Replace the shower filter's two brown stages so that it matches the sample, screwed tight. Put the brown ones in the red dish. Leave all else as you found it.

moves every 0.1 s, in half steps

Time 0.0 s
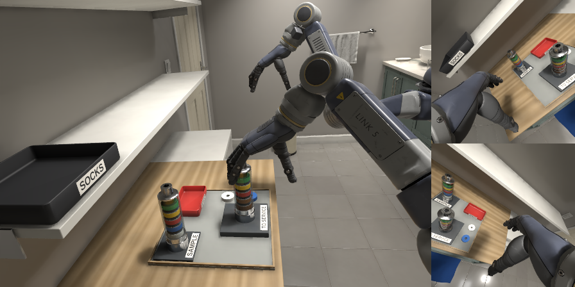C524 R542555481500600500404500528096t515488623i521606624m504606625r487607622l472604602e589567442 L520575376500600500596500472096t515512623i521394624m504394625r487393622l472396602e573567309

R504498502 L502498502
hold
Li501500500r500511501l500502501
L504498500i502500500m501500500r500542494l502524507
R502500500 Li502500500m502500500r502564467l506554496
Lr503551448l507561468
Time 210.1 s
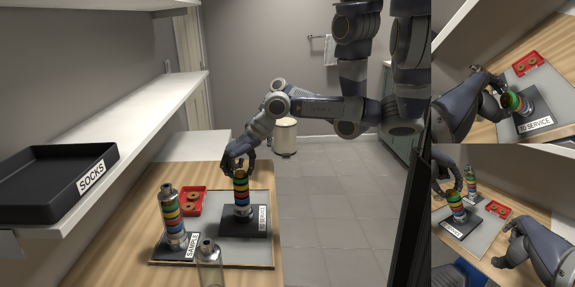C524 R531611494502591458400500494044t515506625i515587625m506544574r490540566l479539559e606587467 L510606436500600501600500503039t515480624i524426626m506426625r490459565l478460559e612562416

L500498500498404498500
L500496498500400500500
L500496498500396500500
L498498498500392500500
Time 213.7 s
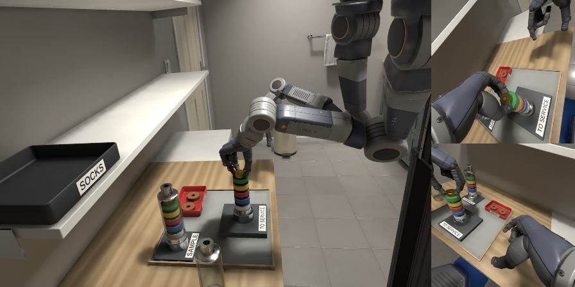C524 R531611494502591458400500494044t515506625i515587625m506544574r490540566l479539559e606587467 L510606436500600500564500423023t519472624i524434625m506435625r490457556l478458551e598575406

hold
L502498498500502500500t497487496i499506498m500505498
L502498498500504500500t501500500i500501500m501500500
Lt501502500i500499500m500499500
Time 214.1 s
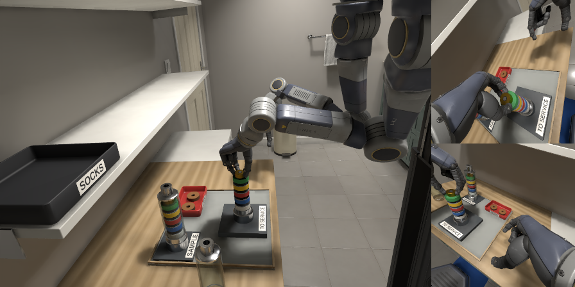C524 R531611494502591458400500494044t515506625i515587625m506544574r490540566l479539559e606587466 L510606436500600500564500423024t518473624i524434625m505435625r490457556l478458551e598575406

L502498500500504500500t500503500i500498500m500497500
L502496498500504500500t500503500i500496500m500496500
L502490498502504500500t499507500i500492500m500492500r500501502l500501502
L502478496t497508500i500491500m501491500r501503503l501503503e494490516
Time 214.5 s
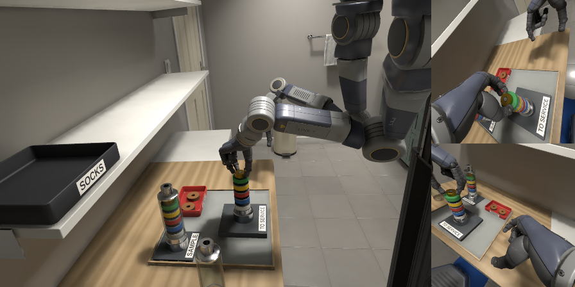C524 R531611494502591458400500494044t515506625i515587625m506544574r490540566l479539559e606587466 L510606436500600500561500421031t519476624i524430625m505431625r490457556l478458551e597575406

L500460494500498500500r500501505l501502505
L496456480500492500500t497505500i499495500m501494500r500501503l500501503
L488466460500484500500t498512500i499489500m500488500r500499505l500500502
L480484438500476500500t499513500i500487500m500487500l500500502
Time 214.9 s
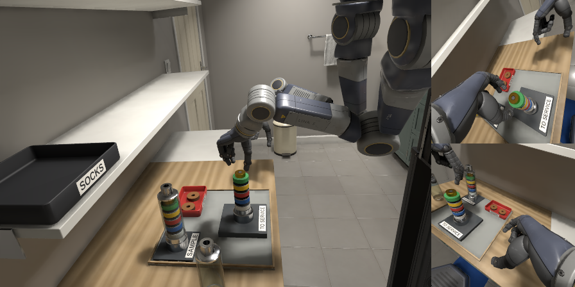C524 R531611494502591458400500494044t515506625i515587625m506544574r490540566l479539559e606587466 L508597432500600501566501425052t516487624i524419626m506419625r490459561l478461556e595573410

L476496422500468500500e490502500
L472502414500466500500i500496500r500500502e488500502
L472504412500464500500l500500502e484500500
L472504414500464500500e482502500
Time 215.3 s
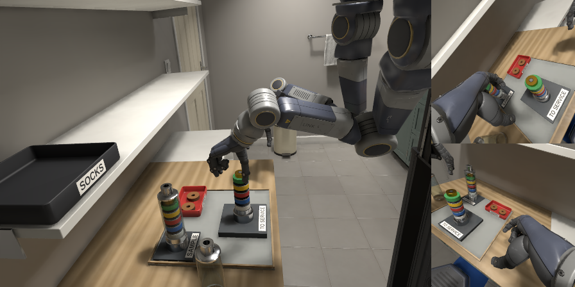C524 R531611494502591458400500494044t515506625i515587625m506544574r490540566l479539559e606587467 L502597414500600501583501444072t515497624i524410626m506410625r490459565l478461558e592573409

L472504414500464500500r500501501e476500502
L472504416498466500500l501500501e472498502
L472504416498466500500e468496504
L472504414500464500500
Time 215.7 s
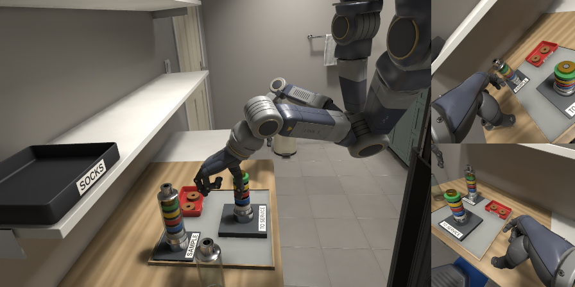C524 R531611494502591458400500494044t515506625i515587625m506544574r490540566l479539559e606587467 L496598395500600500595500468072t515497624i524410626m506410625r490460566l479461559e586573410

L472504414500464500500
L472504414500464500500
L472502416500464500500
L476502426500470500500e458490504
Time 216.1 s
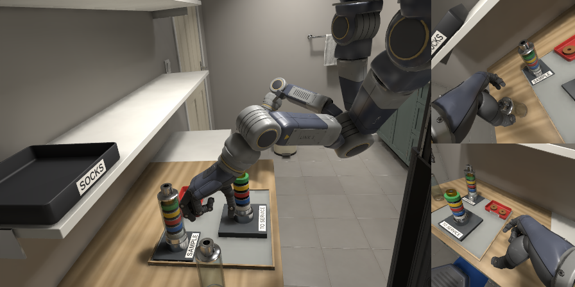C524 R531611494502591458400500494044t515506625i515587625m506544574r490540566l479539559e606587466 L489599376501600501600499496072t515497624i524410626m506410625r490460566l479461559e577572410

L482502444498478502500e466490504
L490500464498486502500e480494500
hold
L502498498500498500500
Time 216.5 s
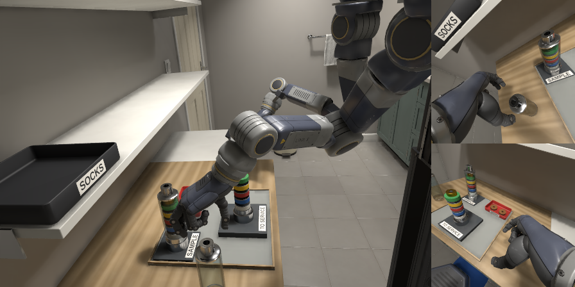C524 R531611494502591458400500494044t515506625i515587625m506544574r490540566l479539559e606587466 L486599368500600500600500508072t515497624i524410626m506410625r490460566l479461559e572571410

hold
L502500500
hold
hold
L502500500
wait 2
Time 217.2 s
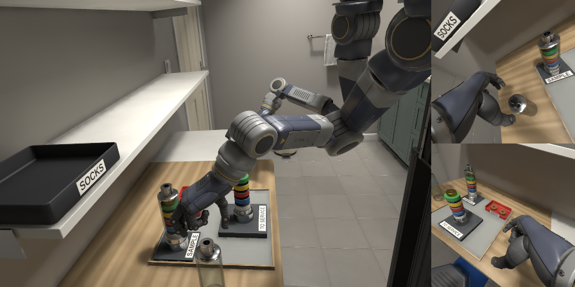C524 R531611494502591458400500494044t515506625i515587625m506544574r490540566l479539559e606587466 L486600368500600500600500508072t515497624i524410626m506410625r490460566l479461559e572571410

hold
L502508498
L502520498
L500536500
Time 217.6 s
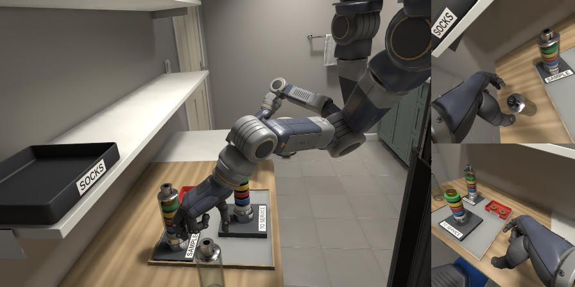C524 R531611494502591458400500494044t515506625i515587625m506544574r490540566l479539559e606587466 L486603368500600500600500508072t515497624i524410626m506410625r490460566l479461559e573571410

L500550500
L500558500
L502556498
L502546500e512508494
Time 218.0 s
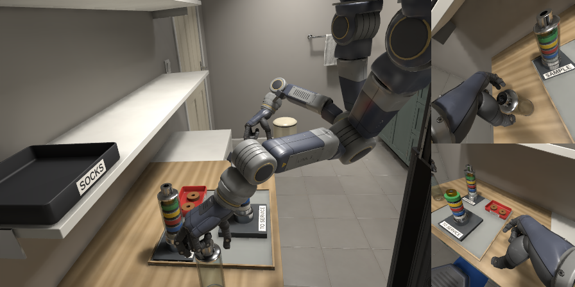C524 R531611494502591458400500494044t515506625i515587625m506544574r490540566l479539559e606587466 L486615368500600500600500508072t515497624i524410626m506410625r490460566l479461559e577575407

L502536498t500494500i500503500m500504500e506504496
L500522500t500487500i500511500m500512500
L502512500t500487500i500511500m500512500
Lt500495500i500511500m500510500
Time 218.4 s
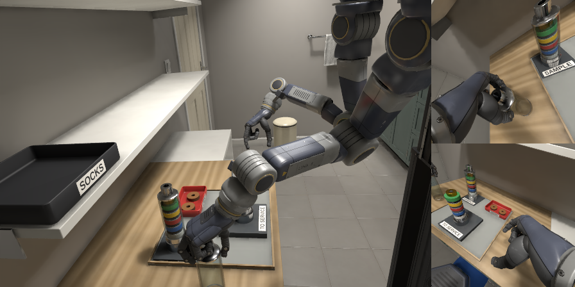C524 R531611494502591458400500494044t515506625i515587625m506544574r490540566l479539559e606587466 L486620368500600500600500508055t515489624i524419626m506419625r490460566l479461559e579575406

Lt500491500i500501500m500502500l500500499
Lt502474496i499507499m500508498r500500497l500500498
Lt503458489i498514497m500515495l500500497
Li498517497m499518495r500500497
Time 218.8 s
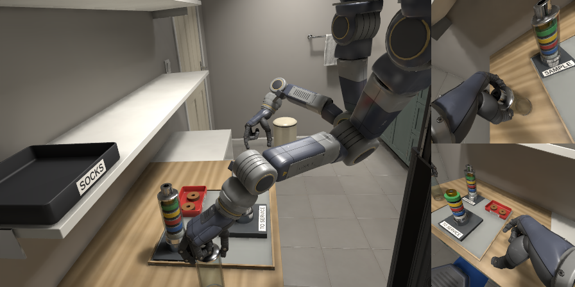C524 R531611494502591458400500494044t515506625i515587625m506544574r490540566l479539559e606587466 L486620369500600500600500508052t515485624i524418625m506418625r490460563l479461557e579575406

Lt503459487i498523496m499523494r500500497l501499497
hold
Lr500500497l501499498
Lt503462489i498521497m501521495r500500497l500500498
L502492498t502465490i498519497m501520495l500500498
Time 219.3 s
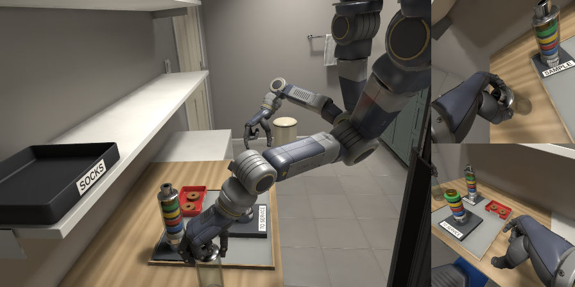C524 R531611494502591458400500494044t515506625i515587625m506544574r490540566l479539559e606587466 L486620368500600500600500508052t515485624i524418625m505419625r491460560l479460554e579575406

L502482498t502468491i498518497m500518495r499499497l500500498
L502460500t502470493i498516498m500517496l500499498
L506438508500496500500t501472493i498515498m500516496
L512426528500490500500t501473494i498514498m500515497r500499499
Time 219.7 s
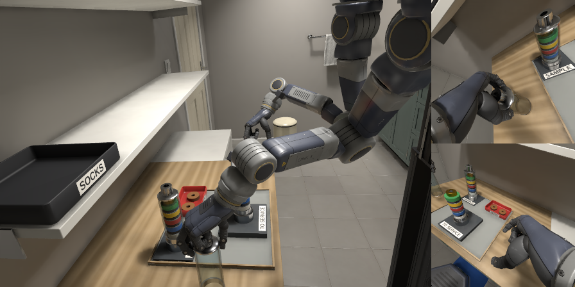C524 R531611494502591458400500494044t515506625i515587625m506544574r490540566l479539559e606587466 L486612369500600500600500509052t515486624i524419625m506419625r490459557l479459551e577574408

L520424548500484500500l500499499e514460554
L524424558500480500500t502471494r500498499
L524424560500478500500t502469493i498516498m500516496
L524426560500476500500
